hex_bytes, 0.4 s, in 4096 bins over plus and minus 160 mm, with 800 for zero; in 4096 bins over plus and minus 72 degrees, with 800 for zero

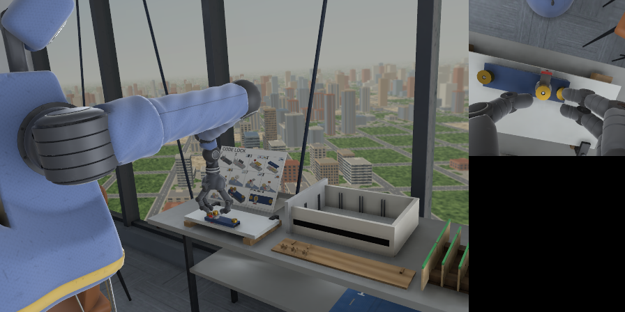R -127 610 1530, -1 100 -1, -87 -1 50, 45, tips 0 -34 159, 15 34 160, -15 34 160. Base. Camera 684, -2 23 97, 100 8 0

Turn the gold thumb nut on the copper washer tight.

88A88880C800800800B318008008008008008008008008008017FE7FE
